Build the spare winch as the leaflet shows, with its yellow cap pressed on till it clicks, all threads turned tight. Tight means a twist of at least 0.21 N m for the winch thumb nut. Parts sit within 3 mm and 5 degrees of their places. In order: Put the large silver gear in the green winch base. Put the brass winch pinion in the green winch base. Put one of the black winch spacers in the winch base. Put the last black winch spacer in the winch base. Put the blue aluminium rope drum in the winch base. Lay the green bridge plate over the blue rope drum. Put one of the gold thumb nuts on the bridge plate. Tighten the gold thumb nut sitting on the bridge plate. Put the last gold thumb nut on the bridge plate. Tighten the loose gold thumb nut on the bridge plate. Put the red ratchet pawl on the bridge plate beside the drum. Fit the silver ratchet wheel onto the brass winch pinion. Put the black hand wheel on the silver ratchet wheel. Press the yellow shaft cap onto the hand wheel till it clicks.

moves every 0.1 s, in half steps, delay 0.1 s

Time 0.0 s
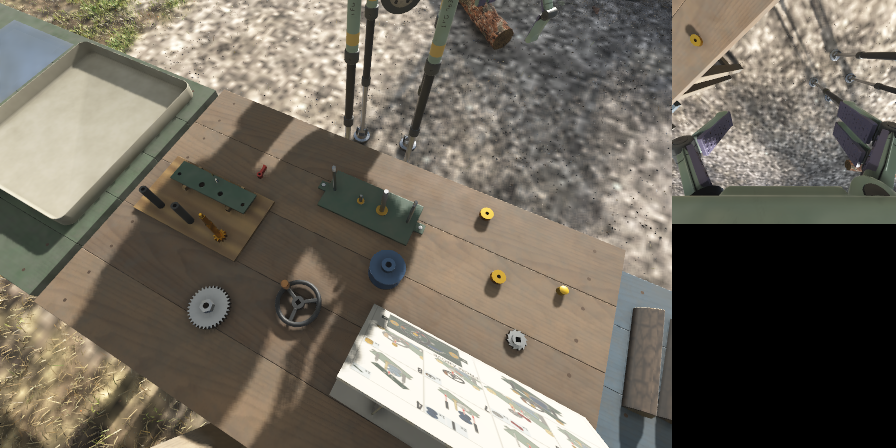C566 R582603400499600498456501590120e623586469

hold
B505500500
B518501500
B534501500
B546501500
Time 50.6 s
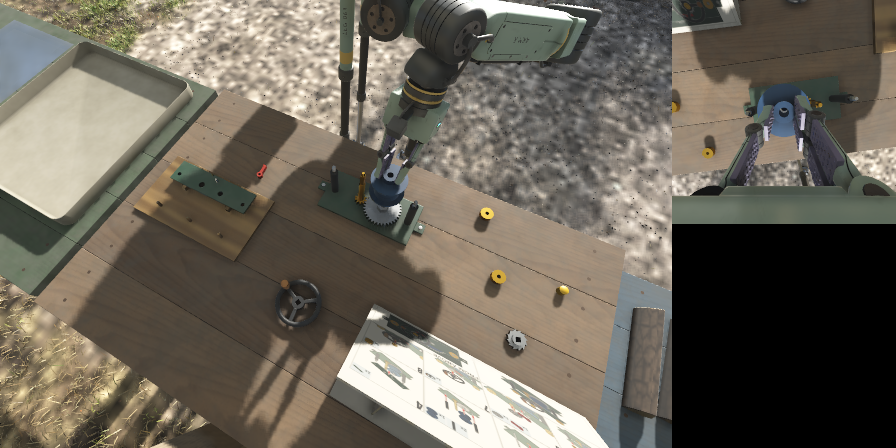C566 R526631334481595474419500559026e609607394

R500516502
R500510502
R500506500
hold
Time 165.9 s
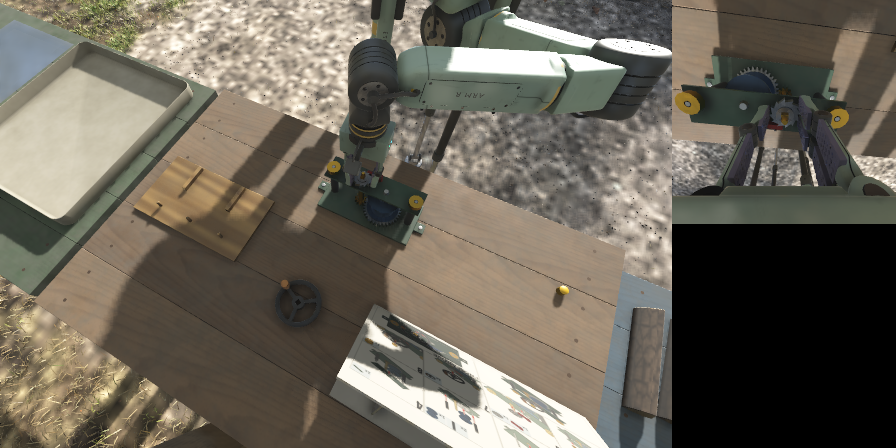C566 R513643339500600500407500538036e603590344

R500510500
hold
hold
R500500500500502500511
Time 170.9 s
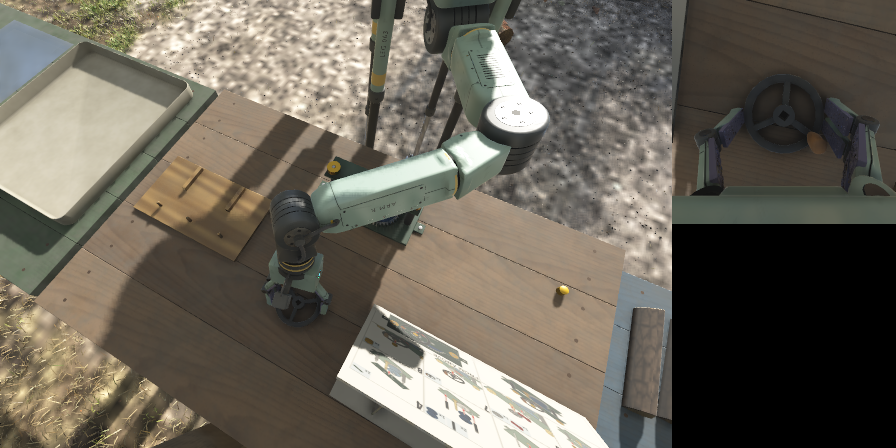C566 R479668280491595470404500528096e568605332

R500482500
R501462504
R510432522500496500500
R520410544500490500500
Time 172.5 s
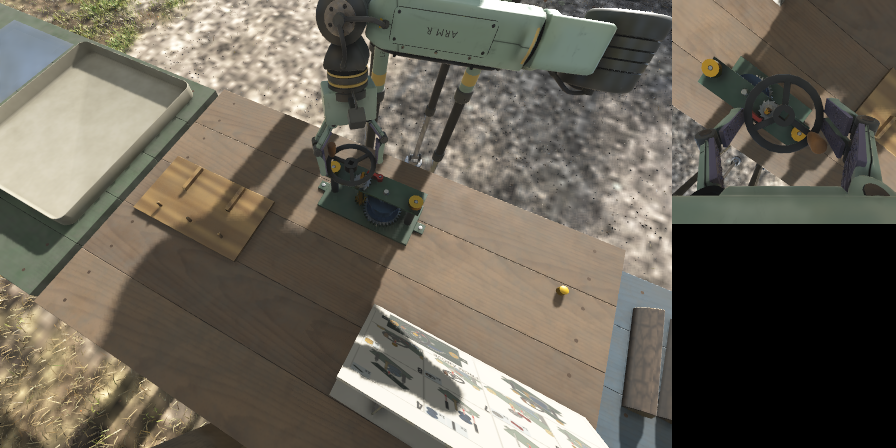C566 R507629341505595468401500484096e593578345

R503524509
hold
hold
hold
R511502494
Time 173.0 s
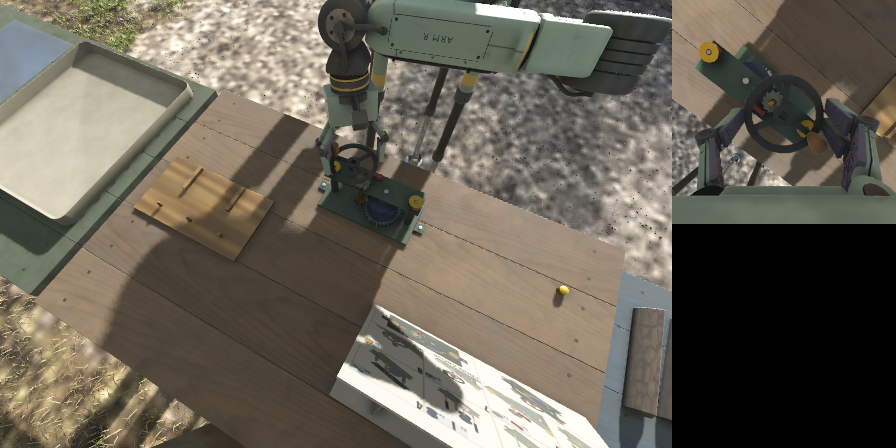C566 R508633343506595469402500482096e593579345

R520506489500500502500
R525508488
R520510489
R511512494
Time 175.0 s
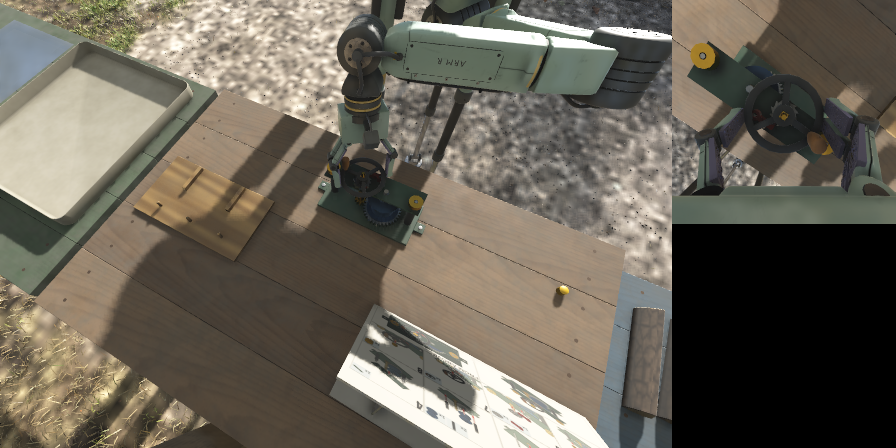C566 R513642340504595469401500487096e600585345

R500500500500500500511
hold
hold
hold
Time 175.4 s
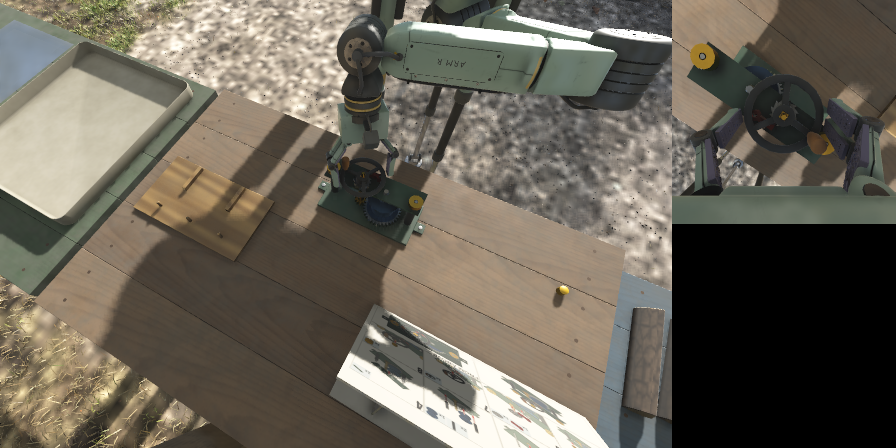C566 R513642340504595469401500487107e600585345

hold
hold
R500482500
R500460500
R500424500
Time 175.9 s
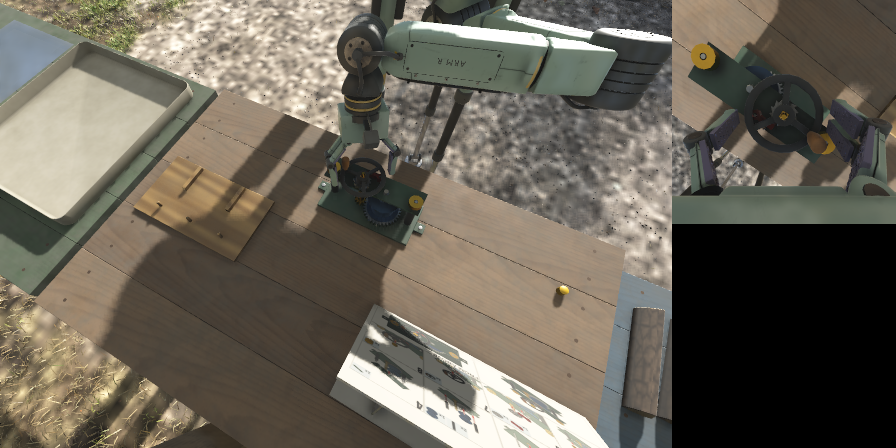C566 R513641340504595469401500487108e600585345

R507402495
R541410477502498502500
R579438457501496504500e575516534
R606478444501494504500e597544538
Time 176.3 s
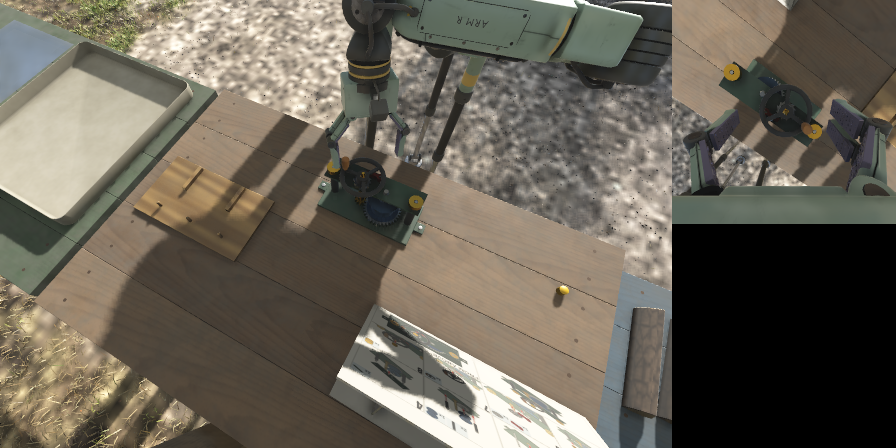C566 R518622337503595469401498486108e608581351

R613506437499492504500e600554545
R613524437500492502500e596532564
R615530438500492502500e590526573
R615536439498494502500
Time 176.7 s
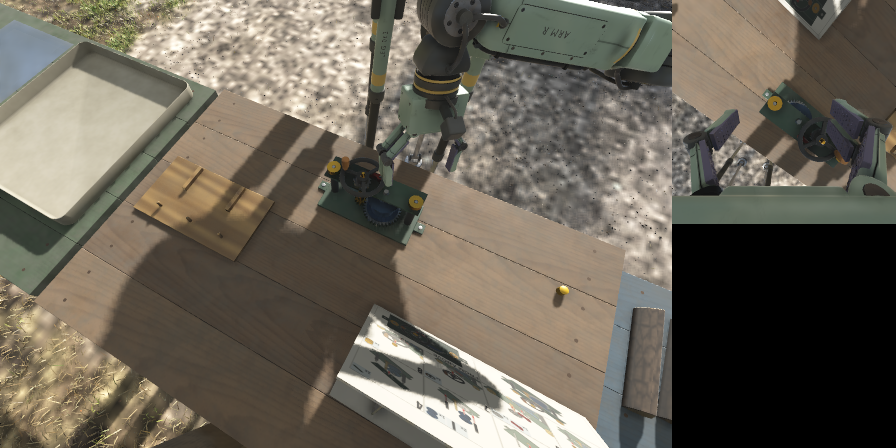C566 R542623324501595470402495481108e629589364

R610540441498494500500
R610544441498492498500
R608544440498492498500
R610544441502492500500
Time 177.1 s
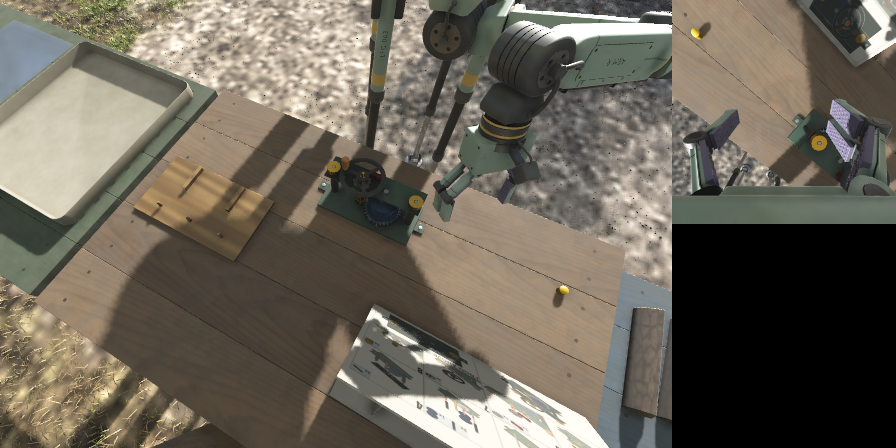C566 R566632311502595469403495476108e641600375

R608546442506494501500
R610546441512494500500
R606544442518494501500
R606546442524492502500e495522485
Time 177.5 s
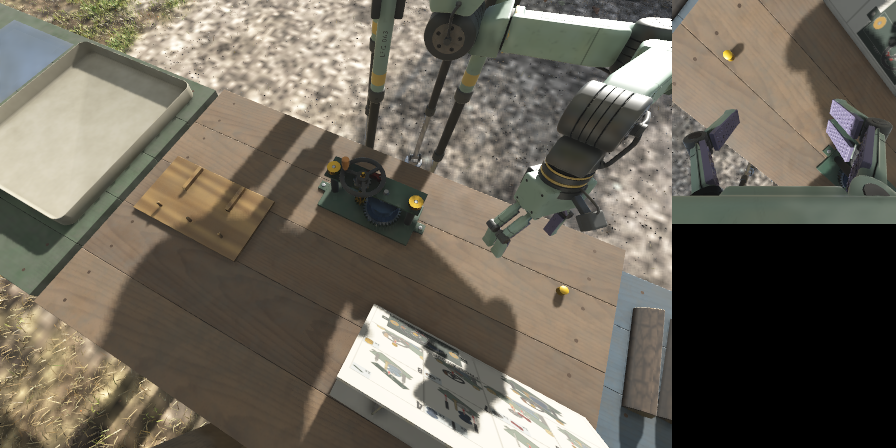C566 R589641299502597476404495471108e645606379

R608550442526492503500e485522469
R597554448526494503500
R583554456522494502500
R552550471514496501500
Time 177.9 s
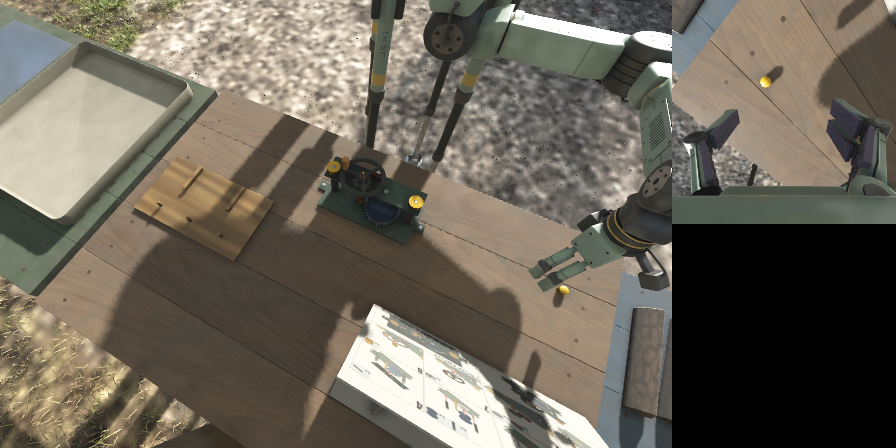C566 R611652288500600495406498466108e641611373

R525540484
R507522493
hold
R498500500500500500500
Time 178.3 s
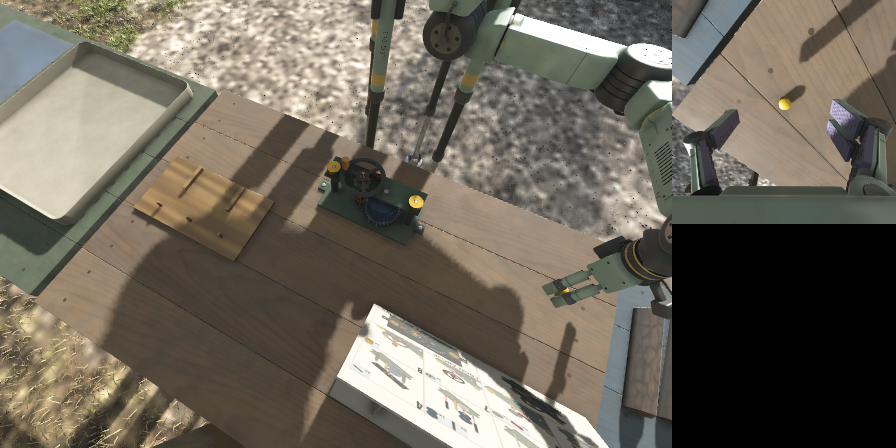C566 R617659285500600500406500465108e640613371

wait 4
R498500500
hold
hold
hold
R498518498500500500460
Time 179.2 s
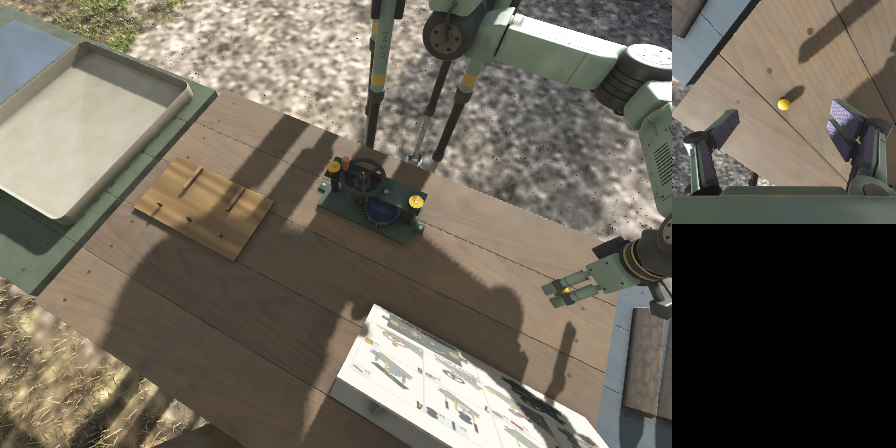C566 R616659285500600500406500465108e640613371

R498536498500500500460
R500542500500500500460
R502534500500500500460
R500518500500500500460
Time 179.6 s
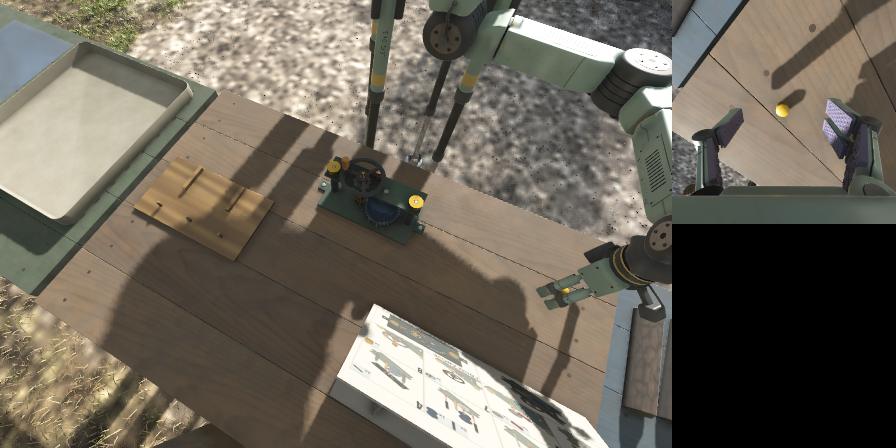C566 R616665285500600500406500465095e640616371

R498508500500500500460
R500500500500500500460
R500500500
hold
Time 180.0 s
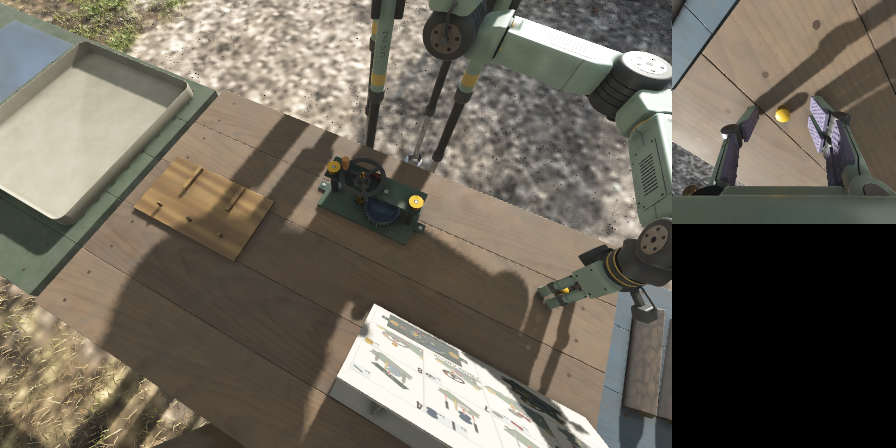C566 R616667285500600500406500465055e640617371

hold
R500500500500500500460
R500500500500500500462
hold
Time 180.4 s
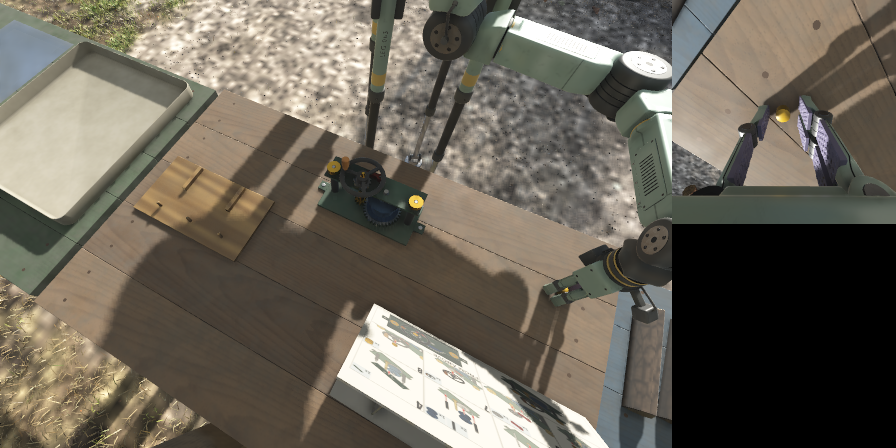C566 R616667285500600500406500465031e640617371

hold
hold
hold
hold
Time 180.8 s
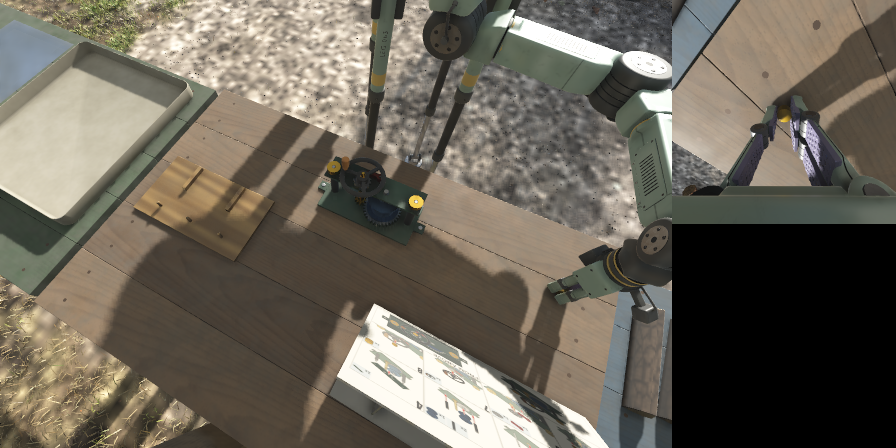C566 R616667284500600500406500465016e640617371

hold
R500492500
R500476502
R486454508496498499500
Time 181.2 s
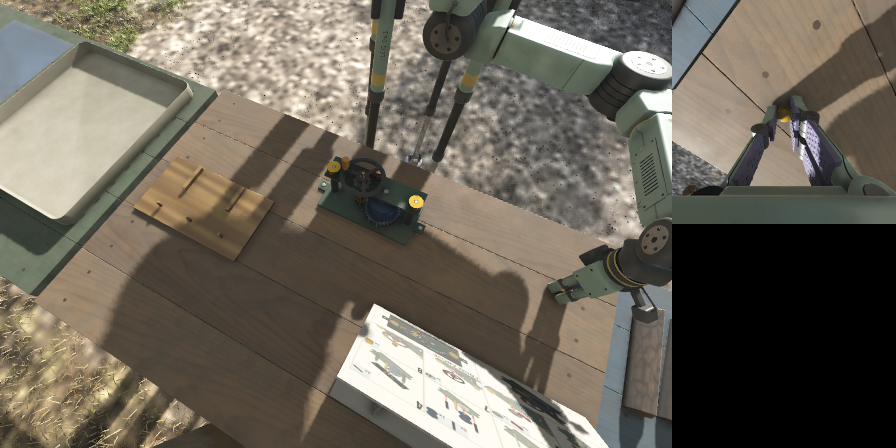C566 R616667285500600500406500465016e640617371

R466432518490496498500
R440426530484492497500
R417436542478490498500
R400446549476488500500e517486531
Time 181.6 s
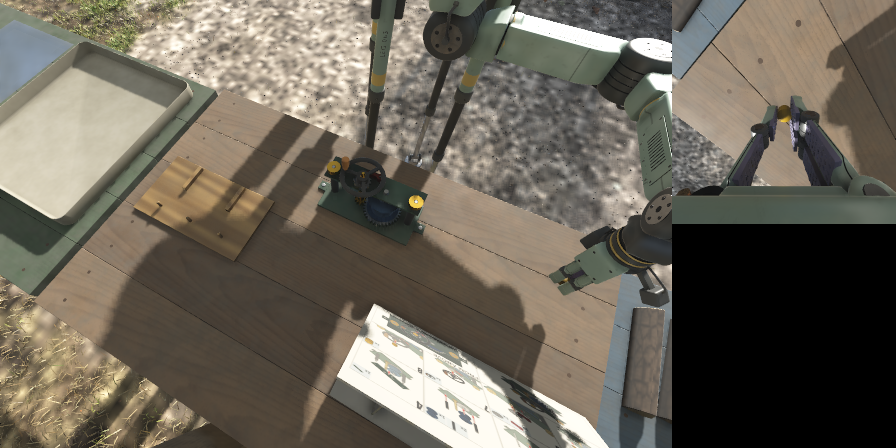C566 R607653289502600491408498461016e643610376

R397454554475486502500e512494523
R397458552477486502500
R397458552483488505500
R395458554488488508500
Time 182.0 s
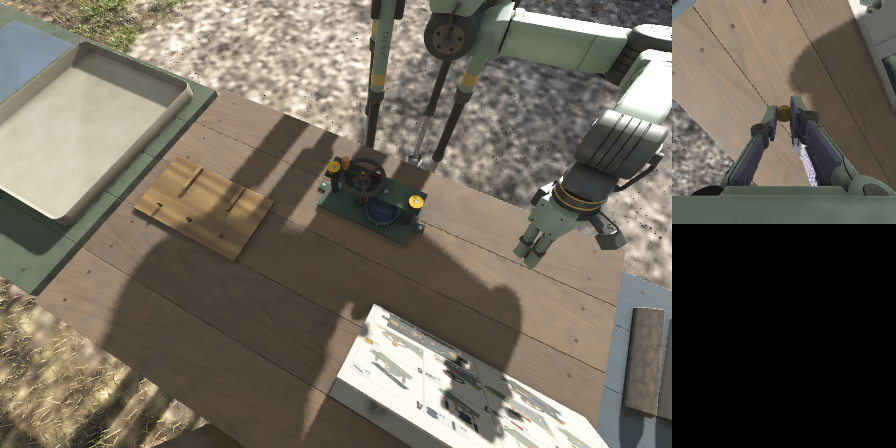C566 R585643300504596473412490454016e644606379

R392458556492488511500
R395458554496488511500
R393458554499488514500
R395458554506488513500
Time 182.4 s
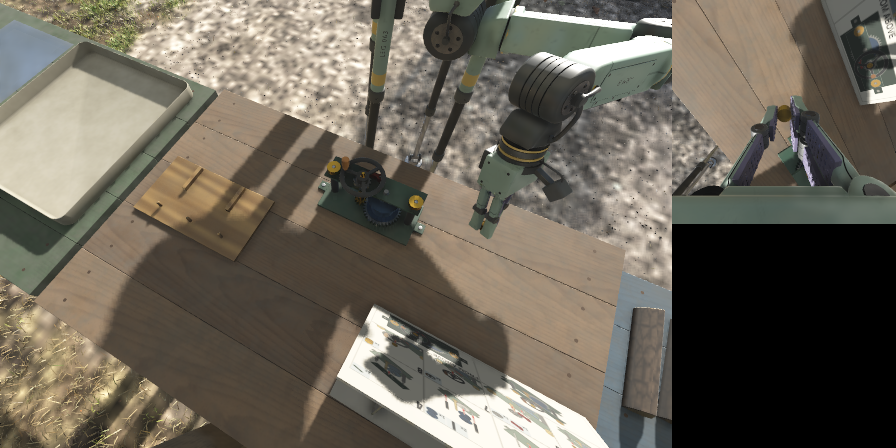C566 R563634312500595468417481447016e639599372

R394458556508488514500
R394458556514488511500
R392462558521488508500e424454437
R392470556526488503500
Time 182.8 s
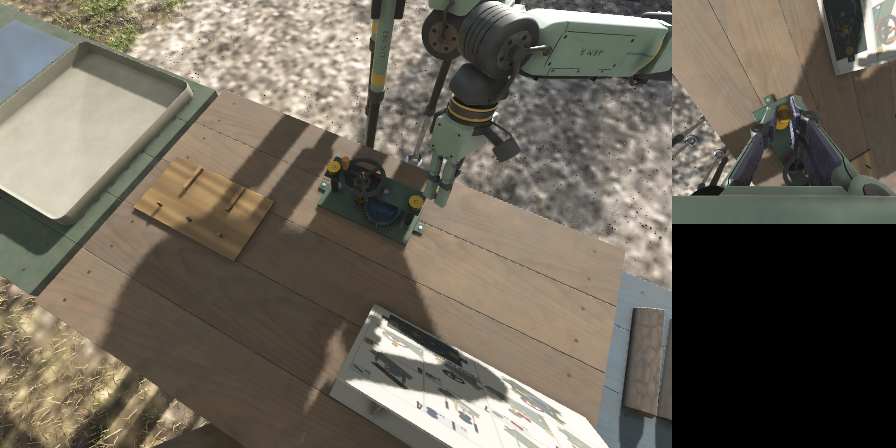C566 R541625324495596474424479438016e626589361

R390480559529488499500
R396496556529488495500
R410516551525488494500
R434530537517490497500
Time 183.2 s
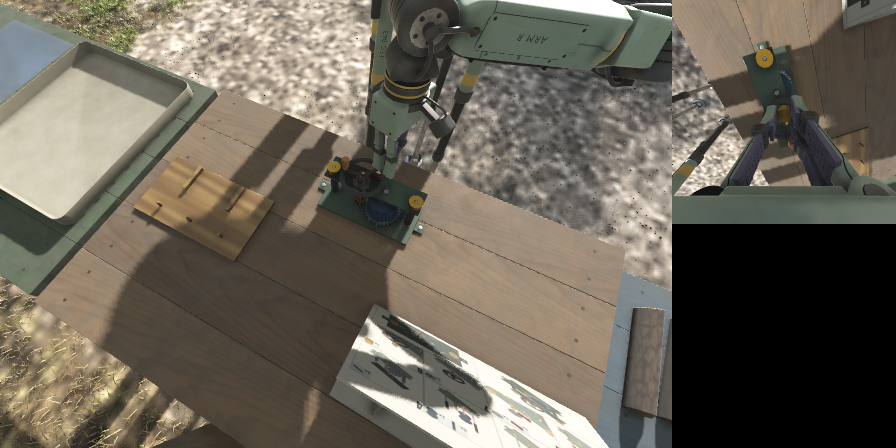C566 R519622336499600494430495429016e605580350

R466536518508494499500e469512478
R491528504
hold
R500504500
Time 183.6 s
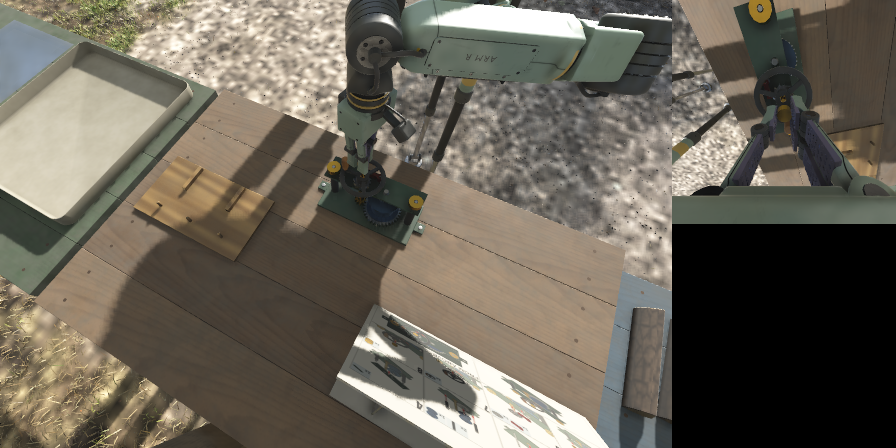C566 R512628340500600499433499426016e601581347

R500500500
hold
R502506498
R505520497
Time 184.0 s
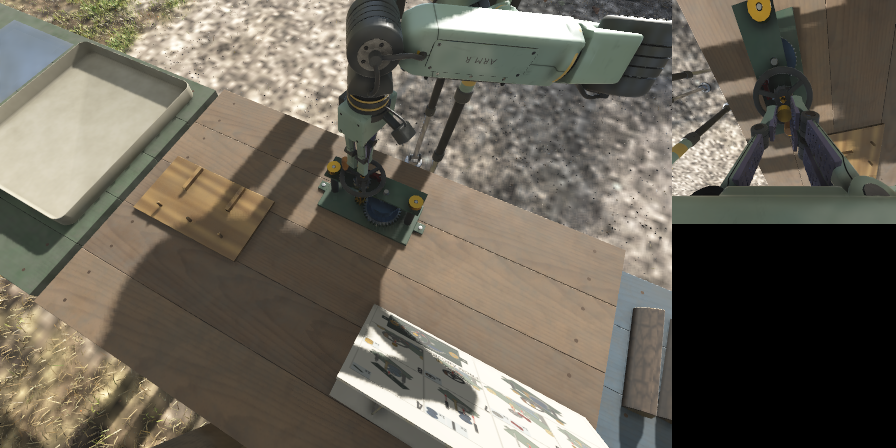C566 R512629340500600499433499426016e601581347

R505530497
R505532497
R502526498
R502520500
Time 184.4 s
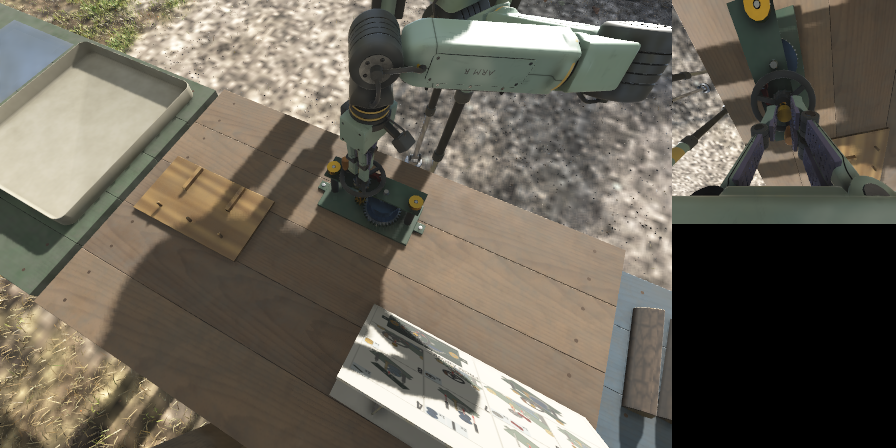C566 R513634339500600499433499426016e603584347

R500514500
hold
hold
hold
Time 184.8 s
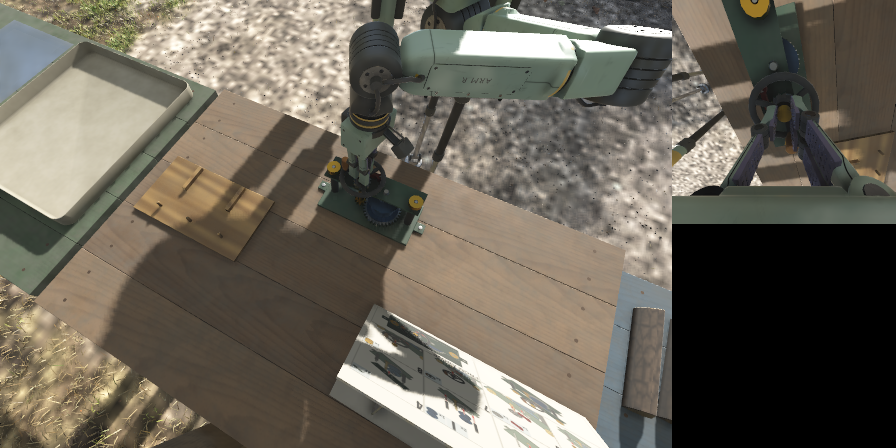C566 R513637339500600499433499426016e603585346

R500506500
R500512500
R500516500
R500522498
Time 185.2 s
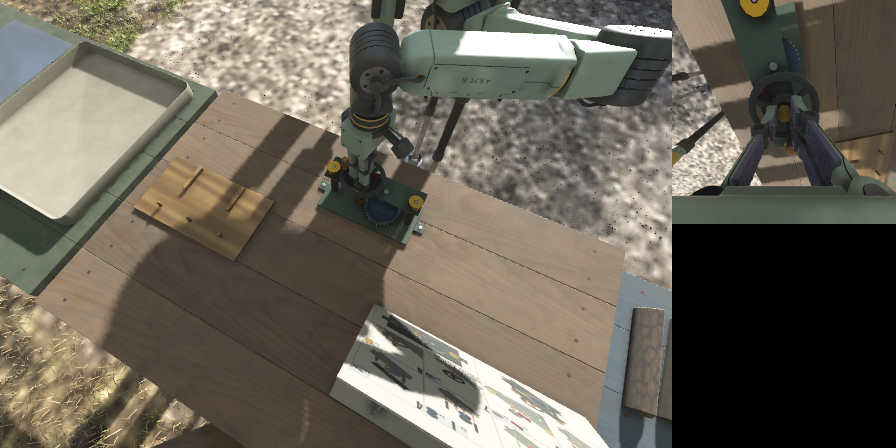C566 R513637339500600499433499426016e603585346

R500524498
hold
R500512498502500498500
R500502498
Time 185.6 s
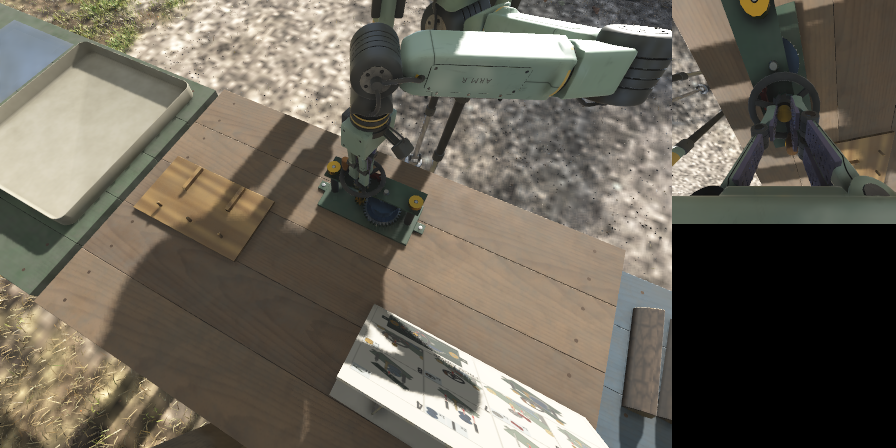C566 R513637340500600499433499426016e603585346

R500494498
R500488500
R500488500
hold
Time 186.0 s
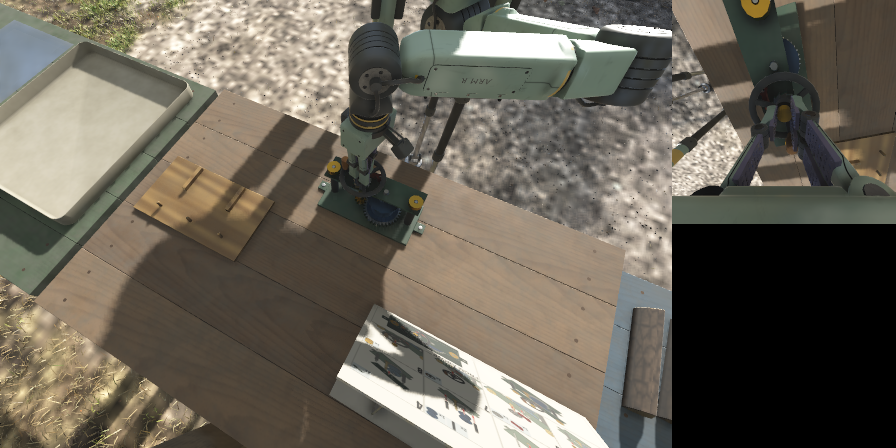C566 R513636339500600500433500426016e603584346

hold
R498504498
R498508498
R498506498
hold
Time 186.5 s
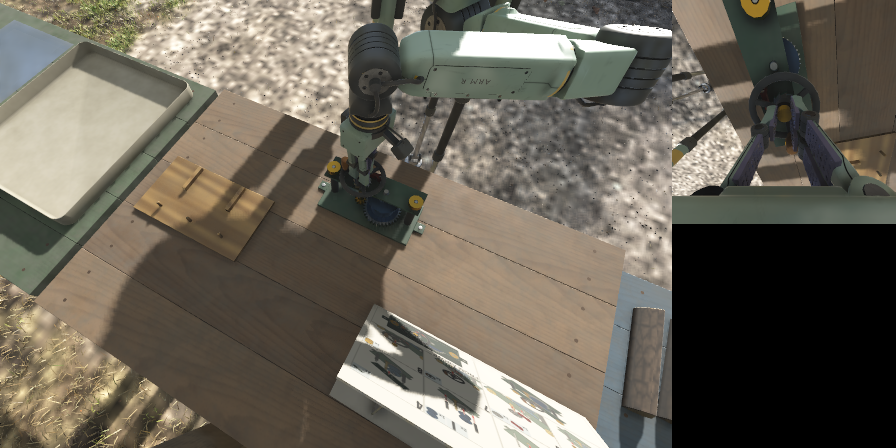C566 R513637339501600500433501426016e603585346

R500502498
hold
R500502498498500502512
hold
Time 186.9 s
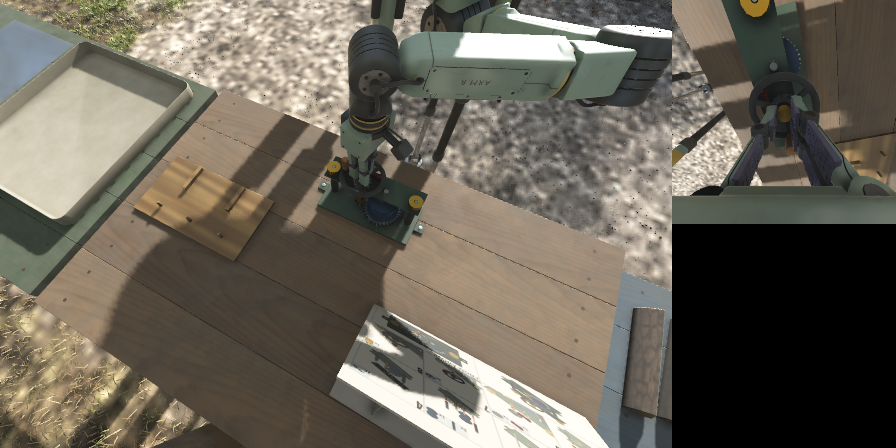C566 R513637339500600500433500426016e603585346

hold
R500500500500500500500
R500496500
R500484500
